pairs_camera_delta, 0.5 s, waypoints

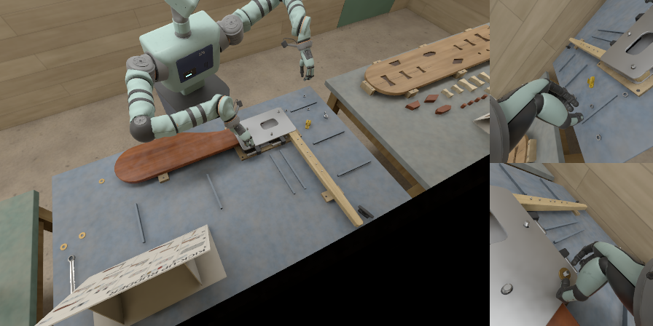R 9 -84 977, 13 44 89, 64 65 -42, 19, tips 14 17 91, 15 59 91, 5 38 53. L 272 -396 1043, 3 52 85, -47 -75 47, 12, tips 13 -27 104, 18 -52 105, 3 -51 105. Base. Camera 845, -3 -52 -85

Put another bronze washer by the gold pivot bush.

R: position x=-1 y=-19 z=-31 grip=-2 thumb thumb_x=+0 thumb_y=+2 thumb_z=+0 index index_x=-1 index_y=+0 index_z=+1 middle middle_x=+0 middle_y=-1 middle_z=+8 | L: position x=+0 y=+0 z=+0 rotation rx=+0.1 ry=+0.0 rz=+0.0 grip=+1 thumb thumb_x=+0 thumb_y=+0 thumb_z=+0 index index_x=+0 index_y=+0 index_z=+0 middle middle_x=+0 middle_y=+0 middle_z=+0
